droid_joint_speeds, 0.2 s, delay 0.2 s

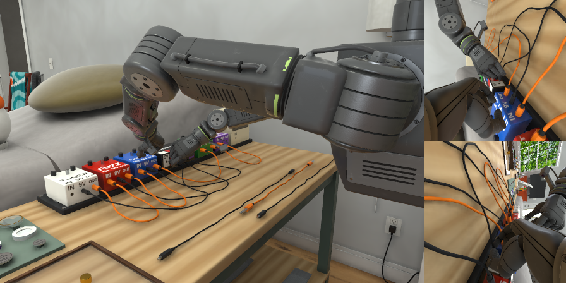R joints 78 31 -95 68 105 -26 -80, 686 -95 803, 64 0 -77, 0 100 0, 0, tips 14 30 91, 16 46 92, 5 37 56, -8 35 50, -18 34 46. L joints 103 11 -136 62 -4 14 68, 704 12 860, 64 -1 -76, 1 100 0, 7, tips 15 -25 90, 15 -54 92, 5 -36 62, -8 -34 55, -18 -33 50. Torso joints 625. Base. Camera -12 616 1135, 59 -77 -25, -79 -61 -1

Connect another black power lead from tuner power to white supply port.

[-0.02, -0.07, 0.06, -0.14, 0.05, -0.07, -0.09, 1.00, 0.000, 0.000, 0.000, 0.000, 0.000, 0.000, 0.000, 0.000, 0.000, 0.000, 0.000, 0.000, 0.000, 0.000, 0.000, 0.00, 0.00, 0.00, 0.00, 0.00, 0.00, 0.00, 0.91, 0.000, 0.000, 0.000, 0.000, 0.000, 0.000, 0.000, 0.000, 0.000, 0.000, 0.000, 0.000, 0.000, 0.000, 0.000, 0.000, 0.000, 0.000, 0.00]
